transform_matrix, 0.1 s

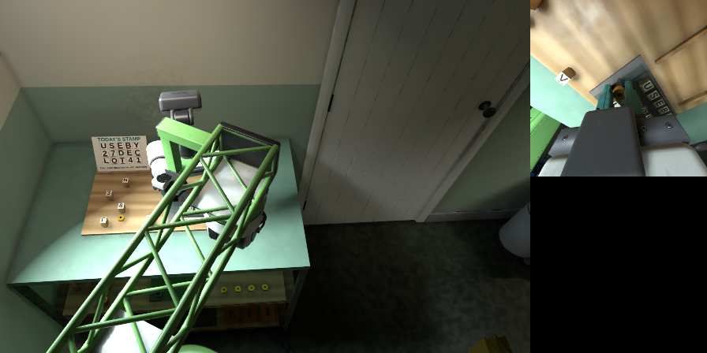R 524 375 86, 0 0 -100, 100 3 0, 23. Base. Camera -98 -224 1266, 57 21 -79, 41 -91 6
matrix: -0.030 1.000 0.004 0.524 1.000 0.030 -0.001 0.375 -0.001 0.004 -1.000 0.086; gripper: 0.023
base: 0.000 0.000 0.000

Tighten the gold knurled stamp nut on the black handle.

matrix: 0.458 0.889 0.002 0.528 0.889 -0.458 -0.003 0.374 -0.002 0.003 -1.000 0.087; gripper: 0.016
